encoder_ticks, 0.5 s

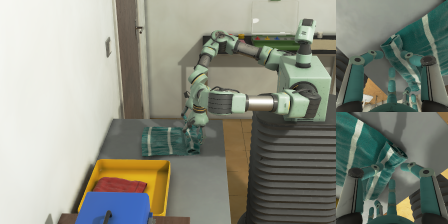R joints 107 22 -120 102 -104 75 50, 506 -95 862, 8 0 -100, -99 -8 -8, 45, tips 0 -30 147, 26 15 146, -27 15 146. L joints 100 22 -109 104 -115 87 61, 489 72 863, 8 1 -100, 99 9 9, 45, tips 0 30 146, 27 -15 146, -27 -15 146. Torso joints 300. Base. Camera 445 1838 1891, 9 -89 -45, -100 -8 -2
3267,2300,686,3205,863,2897,2611,45,0,-30,147,26,15,146,-27,15,146,3191,2298,810,3231,743,3037,2741,45,0,30,146,27,-15,146,-27,-15,146,300,0,0,2048

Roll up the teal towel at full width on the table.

3276,2326,669,3313,736,2856,2759,45,0,-30,147,27,15,147,-27,16,147,3197,2305,790,3326,635,3025,2861,45,0,30,146,27,-15,146,-27,-16,146,300,0,0,2048
